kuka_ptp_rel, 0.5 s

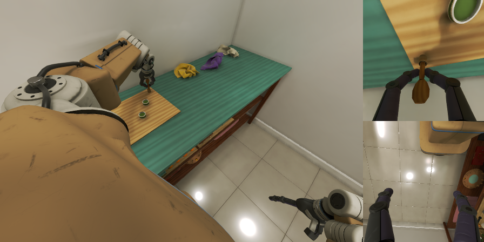R joints 19 -5 -6 84 -14 -103 -69, 407 -199 -24, 0 0 -100, 0 100 0, 126, tips 0 -74 146, 0 74 147. L joints 88 41 145 34 26 33 154, 392 755 65, 6 36 -93, -98 18 0, 6, tips 0 9 146, 0 -14 146. Torso joints 533. Base. Head 48 51. Camera 70 60 596, 42 47 -78, 74 -67 0

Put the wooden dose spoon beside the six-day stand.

R: PTP_REL {A1 -0.01, A2 -0.04, A3 -0.05, A4 0.24, A5 0.01, A6 -0.22, A7 0.04}
L: PTP_REL {A1 19.17, A2 -10.01, A3 -21.37, A4 35.45, A5 7.54, A6 -16.48, A7 -5.98}
L: GRIP(0.0)
SET_torso({t1 -0.9})
